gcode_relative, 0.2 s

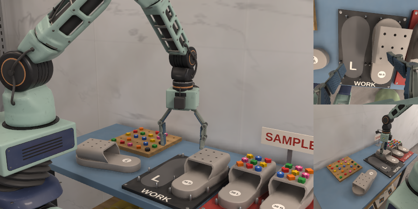R 412 -244 123, 0 -1 -100, 36 -93 1, 115. Base. Camera -497 -849 536, 76 60 -25, 61 -79 -1

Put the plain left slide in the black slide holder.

G91 G1 X-7.3 Y27.8 Z0.9 A0.3 B-0.1 C7.9 S114.6
